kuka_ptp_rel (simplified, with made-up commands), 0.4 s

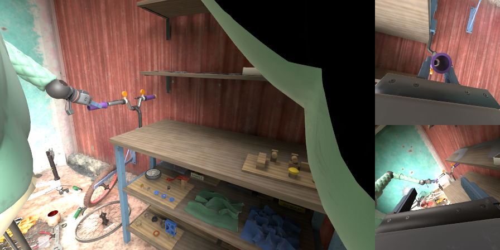R joints 37 20 -13 110 -79 73 -18, 740 -53 1305, 3 100 -7, 94 -5 -33, 110. L joints 38 104 -82 117 -31 -27 -52, 553 739 982, 85 17 -50, -20 98 -1, 30. Torso joints 810. Base. Camera 153 -271 1183, 72 63 -29, 66 -75 3

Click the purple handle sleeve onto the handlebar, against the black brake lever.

R: PTP_REL {A1 -0.02, A2 0.02, A3 0.02, A4 0.07, A5 0.01, A6 -0.01, A7 0.03}
L: PTP_REL {A1 -0.67, A2 -1.22, A3 2.14, A4 -1.51, A5 2.80, A6 1.01, A7 -2.34}
L: GRIP(0.0)
